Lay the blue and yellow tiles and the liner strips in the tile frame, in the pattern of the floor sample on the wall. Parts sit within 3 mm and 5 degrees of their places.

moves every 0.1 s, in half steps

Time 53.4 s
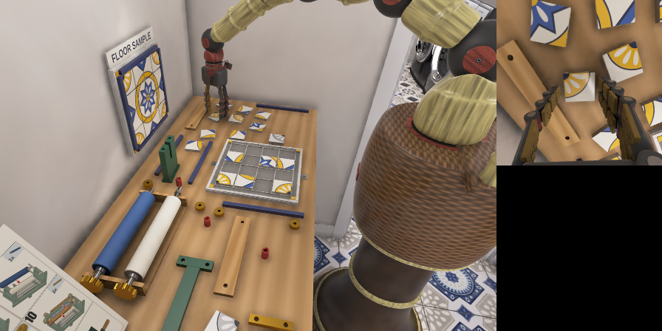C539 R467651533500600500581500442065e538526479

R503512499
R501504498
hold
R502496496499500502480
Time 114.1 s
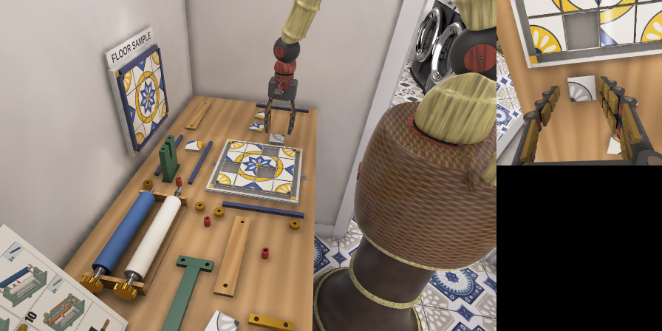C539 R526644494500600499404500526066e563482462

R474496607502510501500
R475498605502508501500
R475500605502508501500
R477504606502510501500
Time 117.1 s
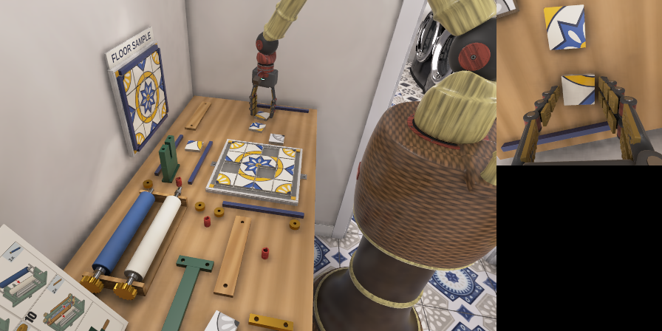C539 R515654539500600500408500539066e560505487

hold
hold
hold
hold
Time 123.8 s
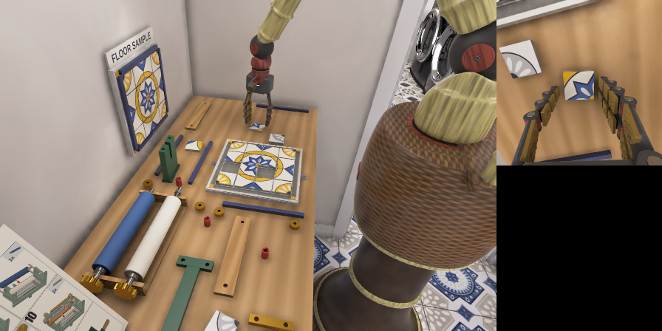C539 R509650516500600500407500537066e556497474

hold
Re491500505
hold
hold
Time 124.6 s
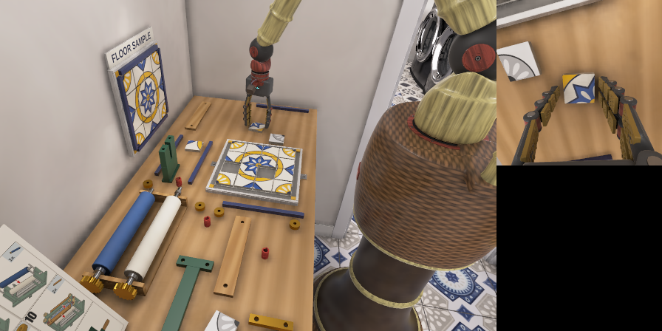C539 R509653516500600499407500537066e554498475

hold
hold
R502496496502500501479
hold
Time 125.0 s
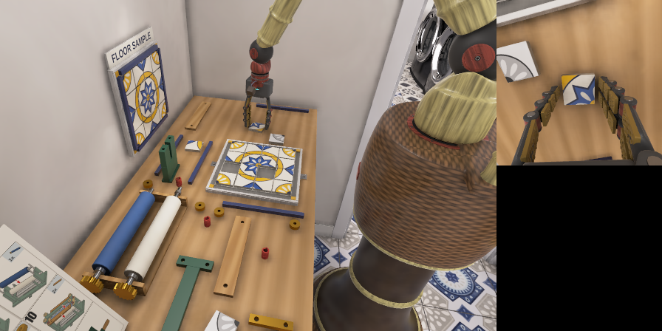C539 R509654516500600500407500537066e554499475

hold
hold
hold
hold
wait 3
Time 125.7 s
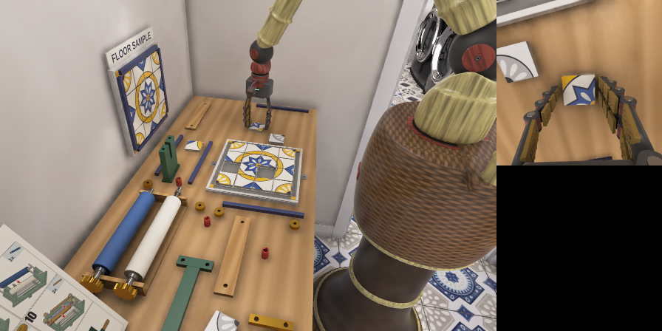C539 R509654516500600500407500537066e554499475

R501496498
hold
hold
hold
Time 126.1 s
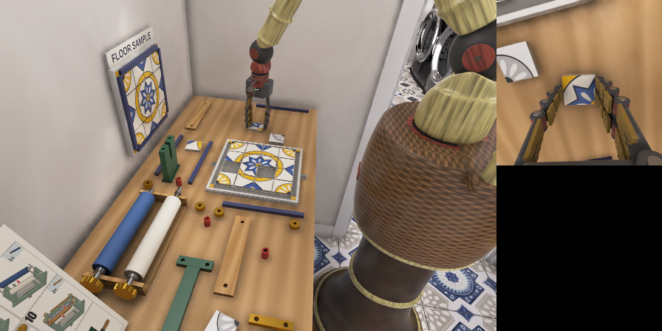C539 R509654516500600500407500537055e554499475

hold
R501494498
R501486498
R503476495
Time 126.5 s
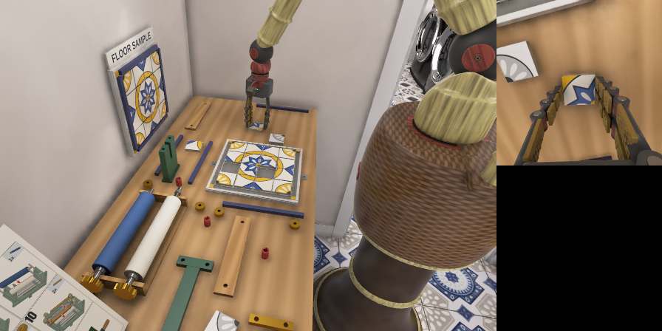C539 R509653516500600500407500537054e554499475

R504466478
R503464455500498500500
R504466425500494500500
R505472403498494499500
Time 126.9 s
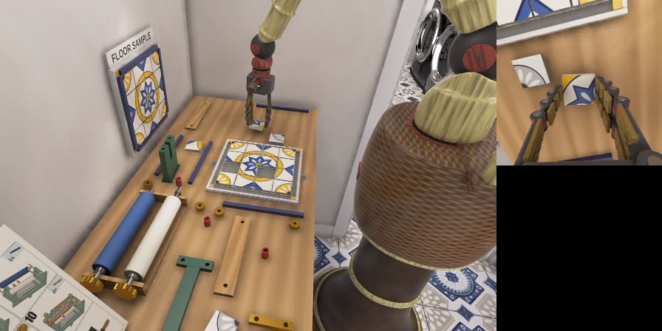C539 R509648510499600500407499536054e556491469

R506478392498492499500
R508482389498492499500
R508486389500492500500
R509488387500492500500
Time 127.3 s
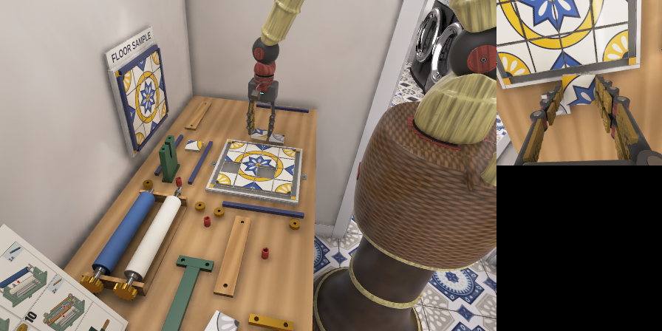C539 R510644484499600501404499530054e555484456

R509490387498492499500
R510492388498492499500
R508496389498492499500
R507500391497492501500
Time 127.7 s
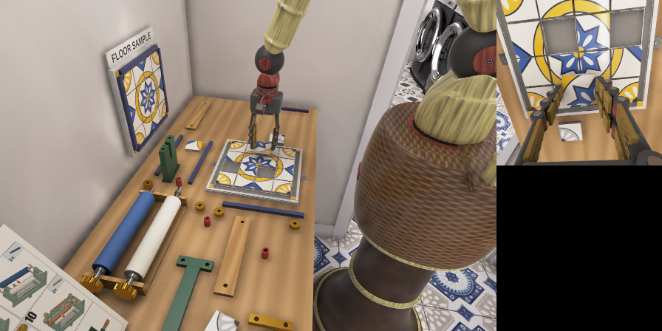C539 R512643460500600501403500524054e554479442

R507506400497494501500
R507508413497494501500
R506514439
R503514464498496499500
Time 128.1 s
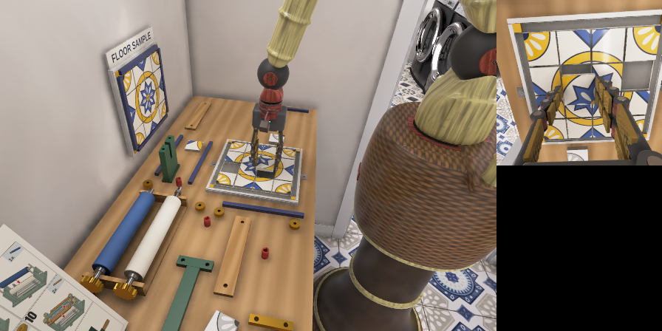C539 R513645443500600501402499520054e552479432

R501508487
R503502499
hold
hold
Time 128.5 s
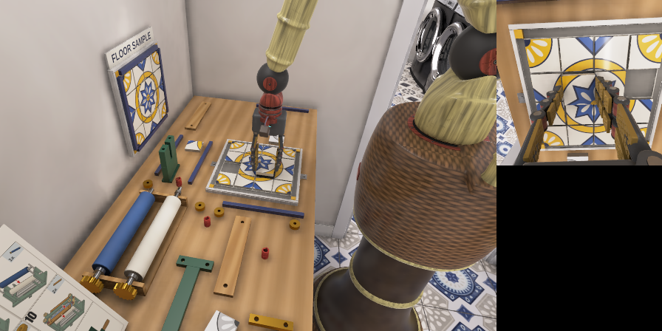C539 R513647440500600500402500518054e551480431

hold
hold
R501496503
R503496504
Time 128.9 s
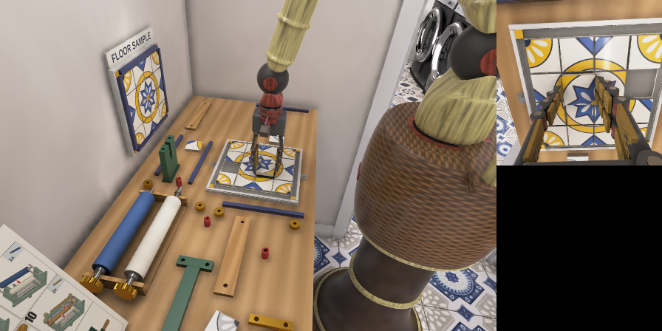C539 R513647440500600500402500518054e551480431

hold
hold
hold
R503508499
R503518499
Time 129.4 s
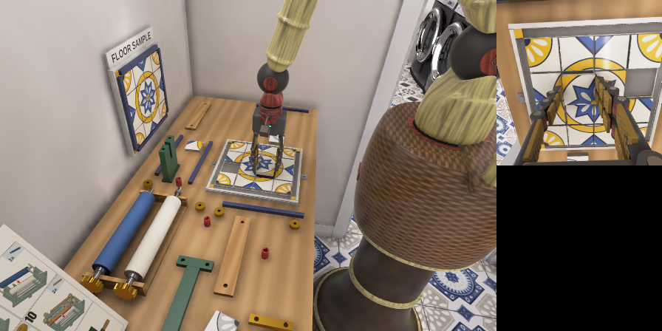C539 R513647440500600500402500518054e550481431

R504518500
R502508501499500502510
R504502500500500500508
hold
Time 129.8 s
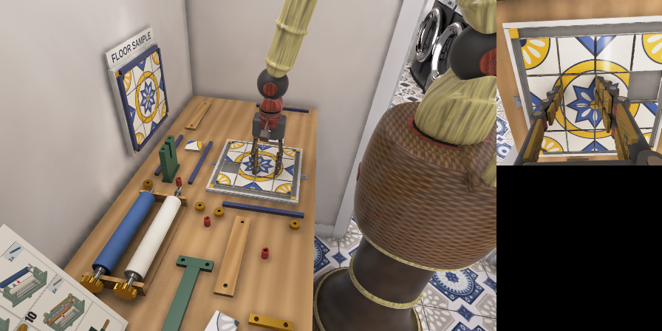C539 R513650440500600500402500518054e549483431

hold
hold
hold
hold
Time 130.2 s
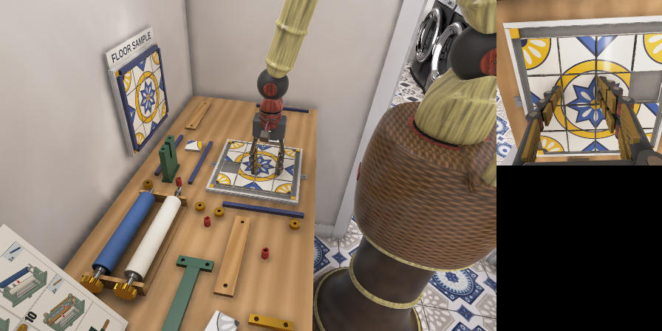C539 R513651440500600500402500518062e548483431

hold
R502488501
R500480504
R485472513499500502497
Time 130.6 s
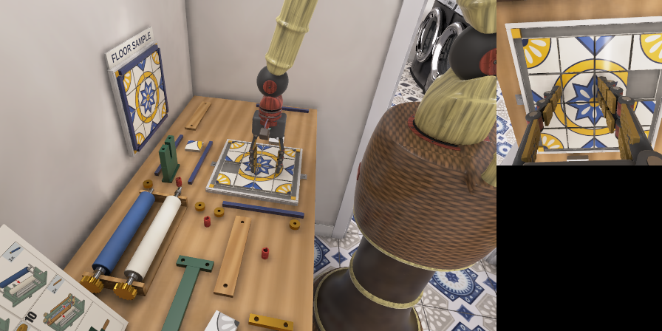C539 R513649440500600500402500518062e549482431

R467472524
R439474540
R423482552500498500500
R411490558500496500500
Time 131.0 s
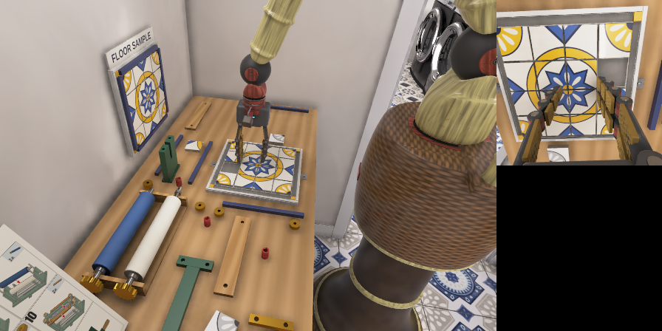C539 R499644449500600500402500518059e548482435

R410492560
R410494560502498501500
R410496560502498501500
R410500560
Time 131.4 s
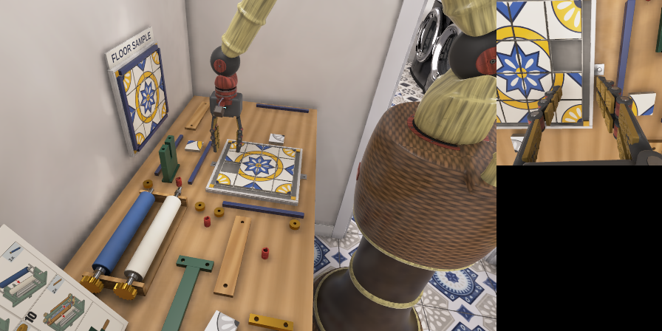C539 R479644461501600500401501516059e541490440

R410502560501496503500
R410506560
R413508559
R420512553499498502500
